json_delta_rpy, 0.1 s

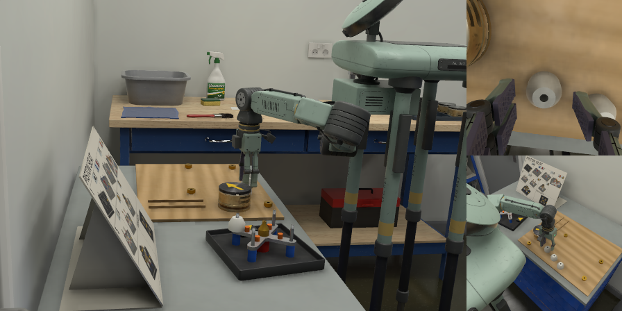R 517 10 910, 0 0 -100, 14 -99 0, 56. Base. Camera 874 1636 1415, -18 -95 -25, -98 18 5

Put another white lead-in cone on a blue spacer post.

{"arm": {"position": {"x": -0.2, "y": -0.1, "z": -9.2}}}
